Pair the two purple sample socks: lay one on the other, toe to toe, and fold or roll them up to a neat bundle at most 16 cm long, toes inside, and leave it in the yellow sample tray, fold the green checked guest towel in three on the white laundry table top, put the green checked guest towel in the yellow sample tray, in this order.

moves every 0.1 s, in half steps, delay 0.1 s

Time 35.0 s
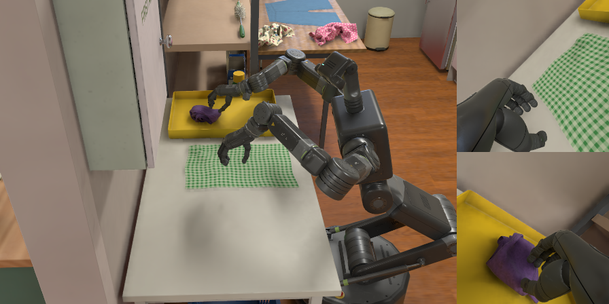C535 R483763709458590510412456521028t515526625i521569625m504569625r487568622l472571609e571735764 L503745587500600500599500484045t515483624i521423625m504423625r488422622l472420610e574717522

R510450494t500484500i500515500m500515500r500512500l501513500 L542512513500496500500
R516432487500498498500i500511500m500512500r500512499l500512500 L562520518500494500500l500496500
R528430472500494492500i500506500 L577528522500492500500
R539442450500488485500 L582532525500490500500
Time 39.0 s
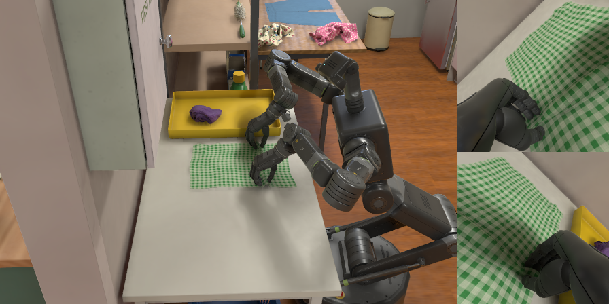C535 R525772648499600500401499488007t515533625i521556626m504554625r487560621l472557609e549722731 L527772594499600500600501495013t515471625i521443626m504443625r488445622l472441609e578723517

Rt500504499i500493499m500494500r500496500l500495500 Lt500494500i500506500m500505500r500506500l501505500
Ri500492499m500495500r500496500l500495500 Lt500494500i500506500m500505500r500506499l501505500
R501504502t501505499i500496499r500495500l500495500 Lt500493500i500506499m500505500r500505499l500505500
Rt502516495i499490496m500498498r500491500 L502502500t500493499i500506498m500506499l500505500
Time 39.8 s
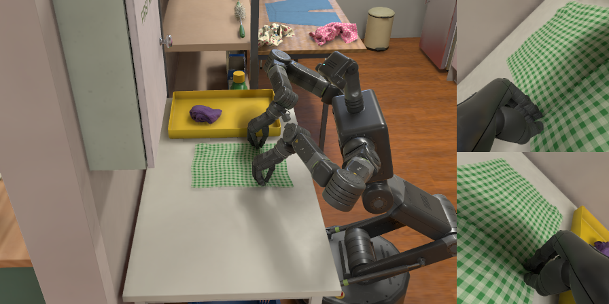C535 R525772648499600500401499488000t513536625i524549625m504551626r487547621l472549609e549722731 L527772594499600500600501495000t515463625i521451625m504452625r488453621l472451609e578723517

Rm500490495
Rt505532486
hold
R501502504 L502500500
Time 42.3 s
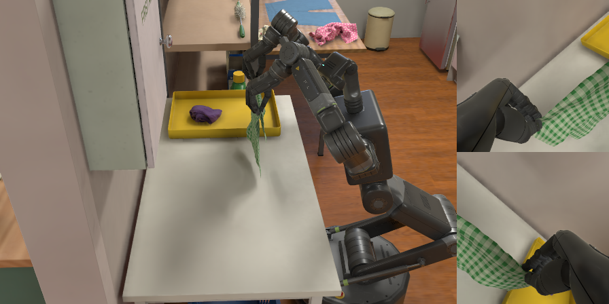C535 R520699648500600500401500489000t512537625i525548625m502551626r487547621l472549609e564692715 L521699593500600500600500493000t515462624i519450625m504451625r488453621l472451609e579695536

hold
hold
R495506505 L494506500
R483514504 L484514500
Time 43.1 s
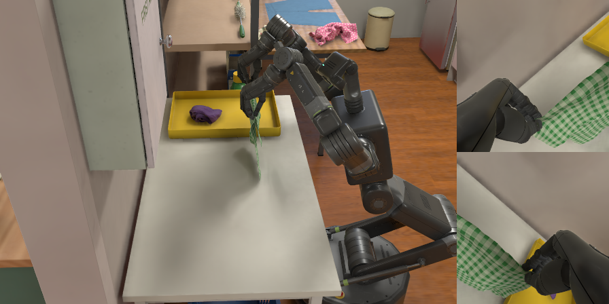C535 R513706648500600500401500489000t512537625i525548625m502551626r487547621l472549609e559697716 L514706593500600500600500493000t515462624i519450625m504451625r488453621l472451609e576698535

R439560503500500502500 L441560497500500502500
R441560504 L441560497e469530492
R441560504499500504500 L441562497499500504500
R439562503 L440564499
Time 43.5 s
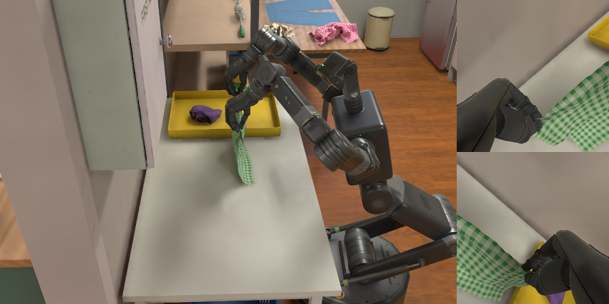C535 R499719647499600500401499489000t512537625i525548625m502551626r487547621l472549609e554704717 L500719593499600500600501493000t515462624i519450625m504451625r488453621l472451609e570703534

R439564503 L440564499
R439564503501500502500 L440562499501500502500
R441562504501500504500 L441560497501500504500
R444560502 L445560496
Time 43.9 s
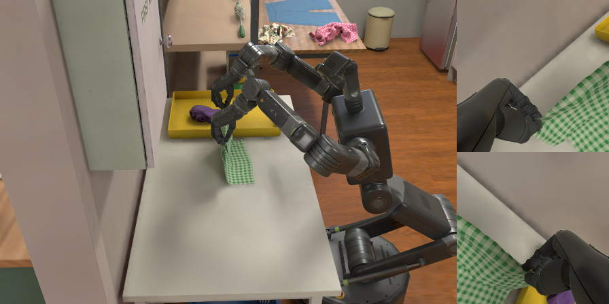C535 R486732647498600500401498489000t512537625i525548625m502551626r487547621l472549609e549711716 L488732593498600501600502493000t515462624i519450625m504451625r488453621l472451609e565707535

R458556504499500506500 L459558498499500506500
R476554504498500510500 L478554498500500508500e488530489
R507550506499500514500 L506550500501500513500e505532472
R533548506498500516500 L533548500500500516500e520532462
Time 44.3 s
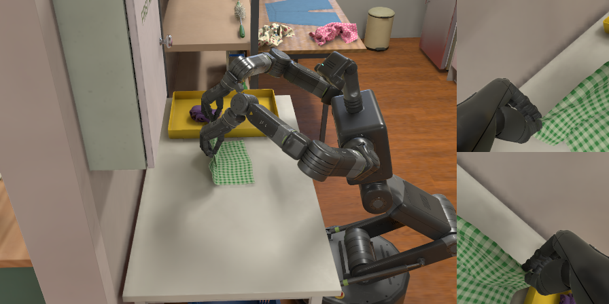C535 R481744647492600499401492489000t512537625i525548625m502551626r487547621l472549609e546717718 L482744593493600501600507493000t515462624i519450625m504451625r488453621l472451609e563712533

R554544505498500516500 L553544501499500518500
R562546507498500516500 L564546500500500516500
R565546506498500516500e511506538 L566544500502500515500
R566548506499500514500 L566548500502500515500
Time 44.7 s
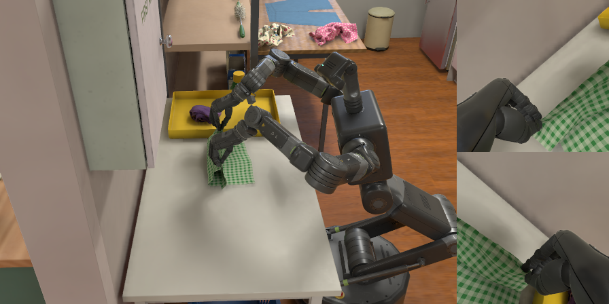C535 R490751647482598498402482489000t512537625i525548625m502551626r487547621l472549609e548719727 L491752593483598501598517493000t515462624i519450625m504451624r488453621l472451609e570717524

R566546506499500514500 L566546500500500515500
R566548506499500514500 L568546501500500515500
R565546506499500514500 L565544502500500515500e524542471
R558542506499502512500 L560542501500500515500e522536477
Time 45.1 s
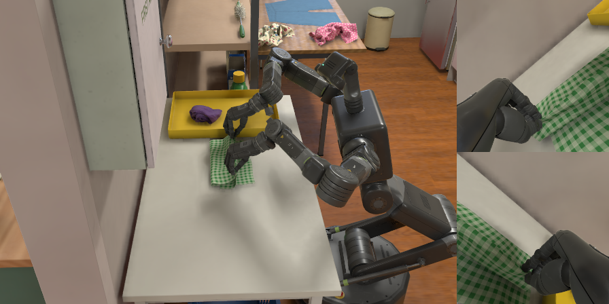C535 R504762648471596497405471489000t512537625i525548625m502551626r487547621l472549609e549721731 L505762593471596502596529493000t515462624i519450625m504451624r488453621l472451609e576724518

R546532505499500510500 L548532500499500510500e517528484
R534524504499500506500 L533520500500500506500
R517510504499500504500 L518510501
hold
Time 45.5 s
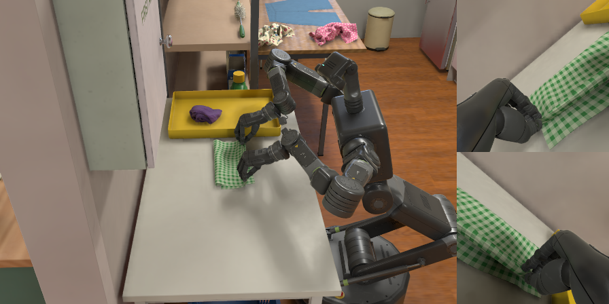C535 R510767648466594496407466490000t512537625i525548625m502551626r487547621l472549609e549723732 L512767593466594503594534493000t515462624i519450625m504451624r488453621l472451609e579728515

hold
hold
R504500509 L509498506500498494500
R504502516 L517500513499498487500
R505502520 L524500518500500484500
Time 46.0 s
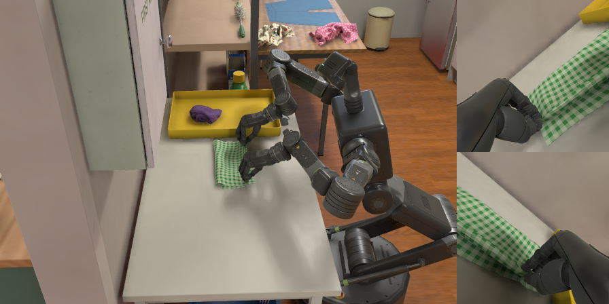C535 R511767649466594496407465490000t512537625i525548625m502551626r487547621l472549609e549723733 L513768594470595503595530494000t515462624i519450625m504451624r488453621l472451609e577727516

R505502520 L522500518500500484500
L515500512499500489500
hold
hold
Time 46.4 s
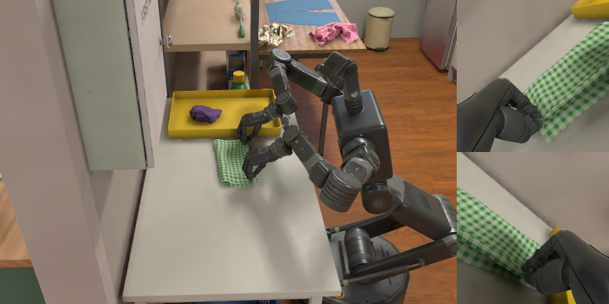C535 R511768651466594496407465490000t512538624i524547625m502551626r487547621l472549609e550723735 L517768597477597503597523494000t515462624i519450625m504451624r488453621l472451609e576724518

hold
R501490504t506527488i495489495m502493496r500502500l500502500 L502488500t503475489i500515494m500504498r500498501l500498500
R501482504t504512495i496499499m501502498r500509501l499507501 L504480501t502489495i501502498m500495499r499491501l499493501
Rt503495500i497513501m501512500r499516501l499516500 L504482501t501505500i502490500m500487501r500486501l499482501
Rt503488501i499514500m501513500r500518501l500518500 Lt500511500i502484500m500483501r500484500l500482500
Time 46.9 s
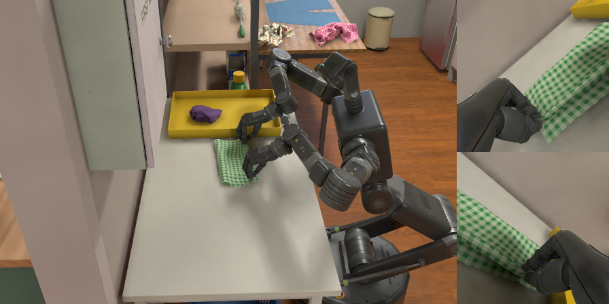C535 R511766651466594496407465490000t513540623i522553626m503556625r487555622l471557610e551722735 L517766597477597502597523494000t516462624i520447626m504446624r487445622l471443610e576723518

R501496502t502484501i498517499m501513500r501511499l501512499 Lt499513501i501483499m500487501
Rt501491501i499511500m500507500r501506499l501506499 Lt499508500i500490499r500493499l501495499
Rt500497500i499504500m500502500 Li500497500
Rl500501500
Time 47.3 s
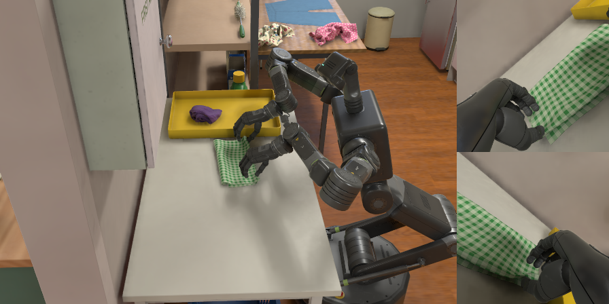C535 R511766651466594496407465490027t515526625i521568625m504568625r488567621l472569609e551722735 L517766597477597502597523494026t515473624i521432625m504433625r487433621l472431609e577723518

Rt500499500i500501500m500501500r500502500l500502500 L502496500t500502500i500499500m500498500r500497500l500498500
R504490501t500493500i500507500m500507500r500507500l500507500 L502488500t500508500i500493500m500492500r500492500l500492500
R502480500t500488500i500512500m500512500r500512500l501510500 L500478502t500513500i500487500m500487500r500487500l500487500
R496468499500498498500t500485500i500515500m500515500r500514500l501513501 L495468503500502498500t500515500i500485500m500485500r500486500l501487500
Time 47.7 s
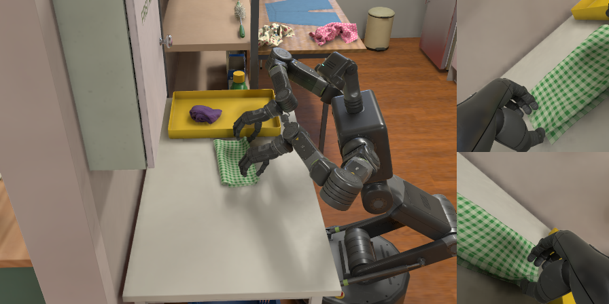C535 R511763651466594496407465490044t515517625i521577625m504577625r488577621l473578609e551722735 L516763597477597502597523494046t515483624i521423625m504423625r487422621l472420609e577722518

R488464497502498492500t500489500r500511500 L489464501499502496500r500490500
R475470492501494486500l500504500 L473470499498502491500
R463480484503490480500l500503499 L459482500497504487500l500497500e478492513
R452494480504488476500 L447494499498506483500
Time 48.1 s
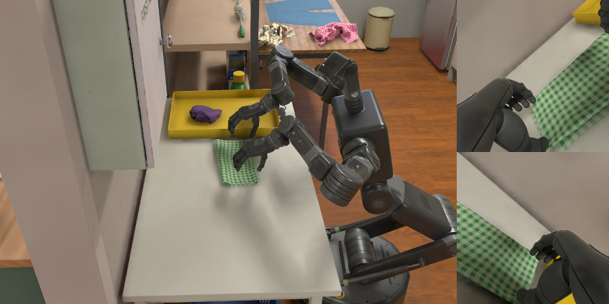C535 R506759649476597497404476484060t515509625i521585625m504584625r488585621l473586609e551720734 L510759596485599502598515491061t514491624i521416625m504415625r487415621l473413609e575720520

R446498476507486473500 L443500498498506483500
R448502477504486474500 L443502498498506483500
R453500480504486476500 L449500499498506485500
R465500485502490482500 L461500500499504489500
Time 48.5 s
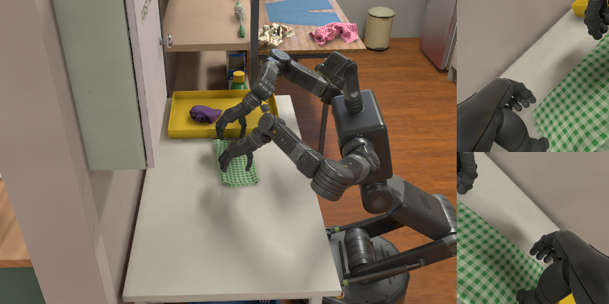C535 R496759644495600499403495475061t515509625i521585625m504584625r488585621l473587609e547722727 L499760596497600501599503487061t514491624i521416625m504415625r487415621l473412609e569718525

R476498490501494488500 L473498499498502493500
R489498495501496494500 L488498499499502496500
R498498500
hold
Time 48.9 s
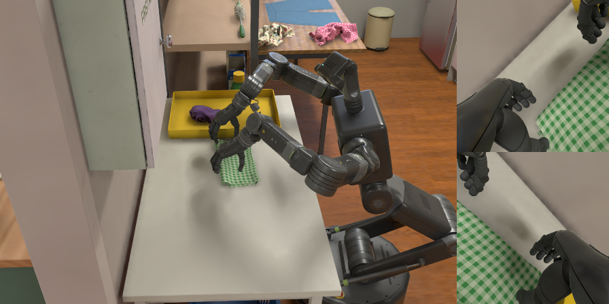C535 R493760643499600500404499472061t515509625i521585625m504584625r488585621l473587609e546722724 L497760595500600500599500486061t514491624i521416625m504415625r487415621l473412609e567717527

hold
R505518512500498500500t500505500i500495500m500495500r500495500l500494500 L511516513500496502500t501494500i500505500m500505500r500505500l500504500
R507536520500494500500 L519536521500492502500
R508550525500492500500t500505500i500495500m500495500r500495500l500495500 L522550526500492500500t500494500i500505500m500505500r500505500l500504500
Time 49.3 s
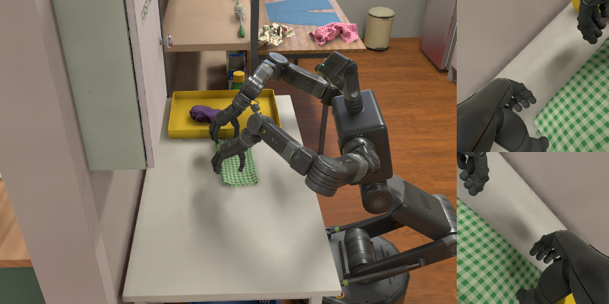C535 R494764645499600500405499470052t515513625i521580625m504580625r488581621l473582609e546724726 L499765598499600500599501489052t515486624i521420625m504419625r487419621l473416609e566717527

R509550523500494500500t500504500i500495500m500495500r500495500l500494500 L519548521500494500500t500496500i500505500m500505500r500505500l500504500e484512506
R507542512500496500500t500504500i500495500m500495500r500495500l500494500 L513540514500496500500t500496500i500505500m500505500r500505500l500504500e487514501
R505530505t500504500i500495500m500495500r500495500l500494500 L509530506t500497500i500505500m500505500r500505500l500504500
R502512500t500504500i500495500m500495500r500495500l500495500 L503514503t500496500i500505500m500505500r500505500l500504500
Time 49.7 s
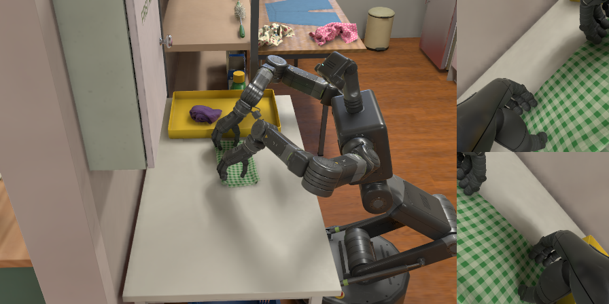C535 R495772647499600500405499467043t515516625i521574625m504574625r488575622l473575609e546729730 L501772600499600500600501491041t515482624i521426625m504426625r487425621l473421609e564719528

Rt500505500i500495500m500495500r500495500l500495500 Li500505500m500505500r500505500l500504500
Rt500505500i500495500m500495500r500495500l500495500 Lt500497500i500505500m500505500r500505500l500504500
R500506502t500506500i500495500m500495500r500495500l500495500 Li500505500m500505500r500505500l500504500
Ri500495500m500495500r500495500l500495500 Lt501496500i500505500m500505500r500505500l500504500
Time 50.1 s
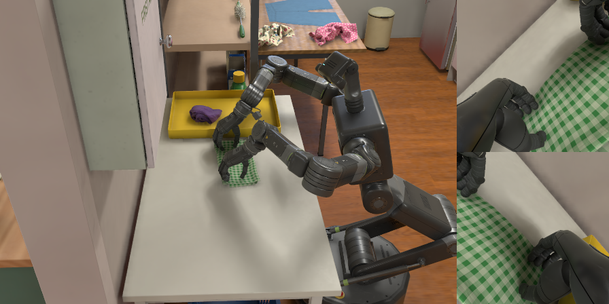C535 R495772647499600500405499467035t514518625i521569625m504569625r488569621l473569609e546729730 L501772600499600500600501491035t514481624i521431625m504431625r487431621l473426609e564719528

Rt501507500i500495500m500495500r500495500l500495500 Li500505500m500505500r500505500l500504500
Rt501507500i500495500m500495500r500495500l500495500 Lt501495500i500505500m500505500r500505500l500504500
Rt501508500i500495500m500495500r500495500l500495500 Li500505500m500505500r500505500l500505500
Rt500508499i500495500m500495500r500495500l500496500 Lt501495500i500505500m500505500r500505500l500505500
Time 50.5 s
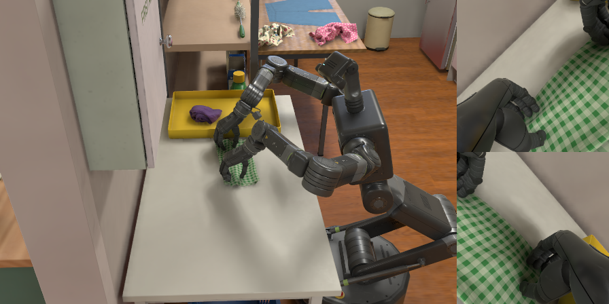C535 R495771647500600500405500467024t515523625i521562626m504562626r488562622l473562609e546729730 L501772600499600500600501491027t514479624i521437626m504438625r487438621l473432609e564719528

Rt500509499i500494500m500494500r500495500l500495500 Lt501495500i500506500m500505500r500505500l500505500
Rt500508500i500494500m500494500r500495500l500495500 Lt501494500i500506500m500505500r500505500l500505500
Rt501507500i500494500m500494500r500495500l500495500 Lt501494500i500506500m500505500r500505500l500505500
Rt501503500i500494500m500494500r500495500l500495500 L502506499t500494500i500507500m500506500r500505500l500506500
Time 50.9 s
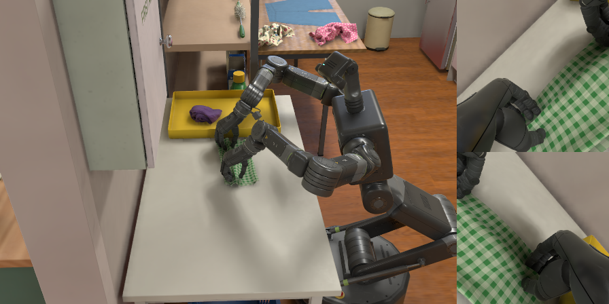C535 R495771647499600500405499467013t514529625i521556626m504556626r488557622l472556609e546729730 L501772600499600501600501491019t515476624i521442626m504442626r487444622l473438609e564719528

Ri500493499m500494499r500495500l500495500 Lt500493500i500507499m500506499r500505500l500506500
Ri500493498m500494499r500495500l500495500 Lt500493500i500508498m500506499r500505500l500506500
Ri500493498m500494499r500495500l500496500 Lt500493500i500507498m500506499r500505500l500506500
Rt501509498i500497499m500499499r500495500 Lt500498500m500506500r500505500l500506500
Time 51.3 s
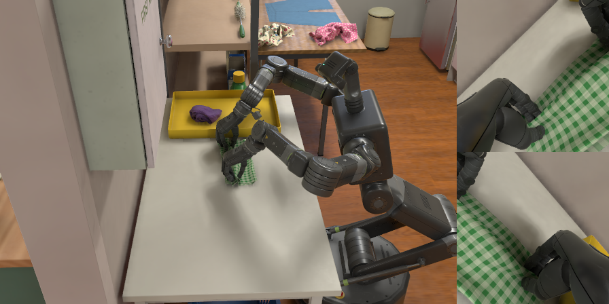C535 R495771647499600500405499467008t514528625i521551625m504550626r488550622l472550609e546729730 L501771600499600501600501491009t515472625i522449625m504447626r487450622l472445610e564719528

R501508502500500500500t502521494i499492497m500496498 Lm500506499l500506500
Rt503531489i498486494m500494496 Lt500490498i499503499m500503498
Rt504533487i498484493m501492496 Lt501478494i499508497m500504497
Rm501492496 Lt503469489i498513495m500507496
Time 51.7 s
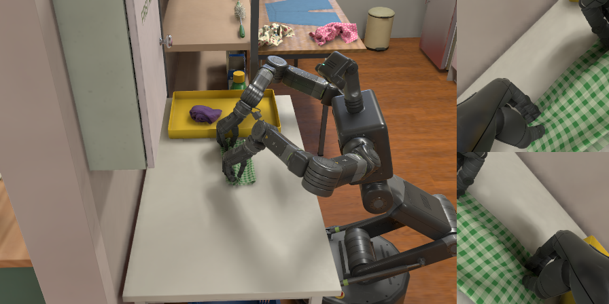C535 R495771647499600500406499467004t514532625i519551626m504551625r487548622l472549609e546729730 L501771600499600501600501491004t516469625i521451625m504449626r487453622l472451610e564719528

Ri500483492 Lt503469487i498515493m501509495
Rt503532487m500491496 Lt502469487i498516493
R501506502 L500506498
R501496502i497483493 L500496498m500509496
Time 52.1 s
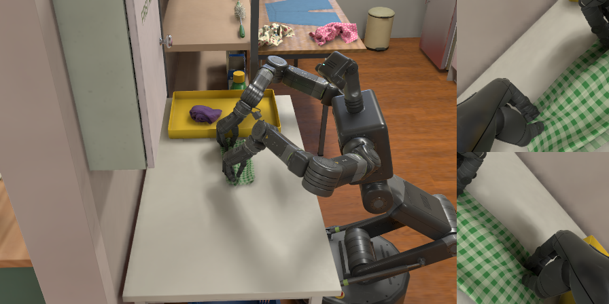C535 R495771647499600500406499467004t515532625i521551626m504550626r487548622l472549609e546729730 L501771600499600501600501491001t516467625i520451625m505450625r487453622l472451610e564719528

R501482502i498482492 L500482498
R501458502t503532487m501490495 L502456499t503469487i499516493
R503432503t502533487i496482492 L504432501
R506410508500500500500t503532487 L505410503500500500500m500508496e507472512
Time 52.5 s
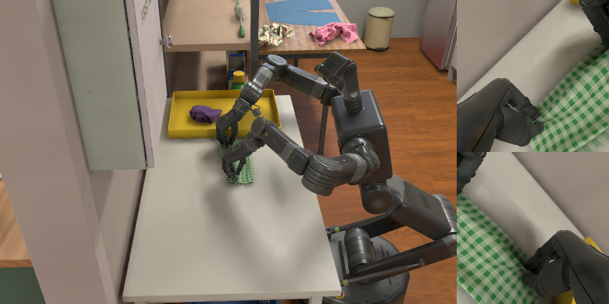C535 R495765647499600500405499467002t516534625i521551626m503550626r487548622l472549609e547726729 L501765600499600500600501491000t517467625i522452625m505451625r487453622l472451610e565716528

R507400512 L506402508499500498500t502468487i497516492e504468517
R506394516m502489495 L507394512m501509496e502462523
R506390518 L508390517i497517492e503456528
R508392518t502533486 L509390515e505458528
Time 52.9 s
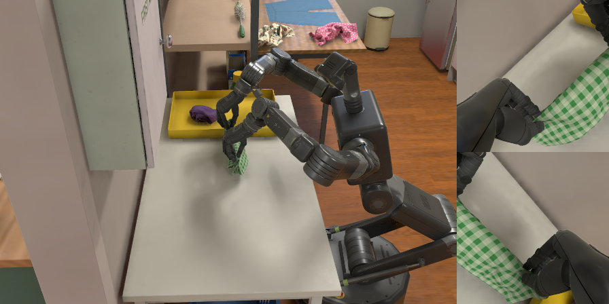C535 R496741650499600500406499467002t517533625i523550626m507550626r487547622l472549609e550717728 L502741602500600500600500491000t517466625i521450626m505451625r487453622l472451610e567709532

R510400517 L509400515e503462528
R507422514 L506424510
R504446509 L504448507
R502474507 L503474503
